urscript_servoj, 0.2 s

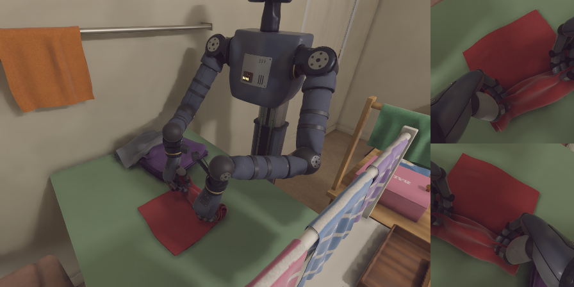R joints 29 13 -39 90 30 -92 58, 484 -35 843, -45 32 -83, 85 -15 -51, 4, tips 17 38 124, 21 58 125, 4 57 125, -13 53 122, -28 54 109. L joints 32 16 -33 83 38 -92 30, 507 101 843, -53 -16 -83, -85 14 51, 6, tips 16 -37 124, 21 -57 125, 4 -58 125, -13 -53 121, -28 -54 110. Torso joints 770. Base. Camera 918 458 1441, -66 -54 -53, -64 76 3
servoj([0.5012, 0.2218, -0.6889, 1.5794, 0.5217, -1.5996, 1.0116]) # right
rq_move(244) # right
set_thumb([0.017, 0.038, 0.124]) # right
set_index([0.021, 0.058, 0.125]) # right
set_middle([0.004, 0.057, 0.125]) # right
set_ring([-0.013, 0.053, 0.122]) # right
set_little([-0.028, 0.054, 0.109]) # right
servoj([0.5548, 0.2855, -0.5846, 1.4566, 0.6645, -1.6015, 0.5166]) # left
rq_move(240) # left
set_thumb([0.016, -0.037, 0.124]) # left
set_index([0.021, -0.057, 0.125]) # left
set_middle([0.004, -0.058, 0.125]) # left
set_ring([-0.013, -0.053, 0.121]) # left
set_little([-0.028, -0.054, 0.110]) # left
set_torso([0.770])
set_base([0.000, 0.000, 0.0000])

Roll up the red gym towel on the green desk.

servoj([0.4962, 0.2198, -0.6919, 1.5692, 0.5185, -1.5879, 1.0077]) # right
rq_move(255) # right
set_thumb([0.016, 0.053, 0.118]) # right
set_index([0.021, 0.049, 0.122]) # right
set_middle([0.004, 0.054, 0.124]) # right
set_ring([-0.013, 0.052, 0.122]) # right
servoj([0.5490, 0.2860, -0.5861, 1.4482, 0.6632, -1.5898, 0.5104]) # left
rq_move(255) # left
set_thumb([0.017, -0.053, 0.118]) # left
set_index([0.021, -0.049, 0.122]) # left
set_middle([0.005, -0.053, 0.124]) # left
set_ring([-0.013, -0.052, 0.121]) # left
set_base([0.000, 0.000, -0.0004])
